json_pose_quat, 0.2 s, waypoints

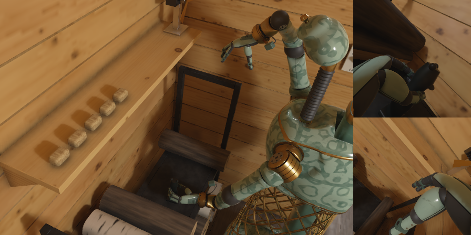R 328 -26 653, 0 0 -100, 100 0 0, 81, tips 13 -10 103, 18 89 104, 3 90 105. L 443 153 91, 91 -41 -9, -41 -91 0, 26, tips 13 -20 104, 17 -58 105, 4 -59 105. Camera 158 947 1235, 27 -70 -66, -91 -41 7
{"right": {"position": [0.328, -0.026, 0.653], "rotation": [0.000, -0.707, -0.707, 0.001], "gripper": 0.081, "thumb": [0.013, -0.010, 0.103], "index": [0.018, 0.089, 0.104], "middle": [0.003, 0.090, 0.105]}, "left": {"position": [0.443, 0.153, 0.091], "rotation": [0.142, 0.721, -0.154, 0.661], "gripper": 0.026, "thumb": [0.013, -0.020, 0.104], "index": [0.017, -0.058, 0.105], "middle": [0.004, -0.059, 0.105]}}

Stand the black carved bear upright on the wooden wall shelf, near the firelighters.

{"right": {"rotation": [0.000, -0.707, -0.707, 0.000]}, "left": {"position": [0.443, 0.153, 0.100], "gripper": 0.011, "thumb": [0.014, -0.032, 0.101], "index": [0.017, -0.050, 0.103], "middle": [0.004, -0.053, 0.103]}}
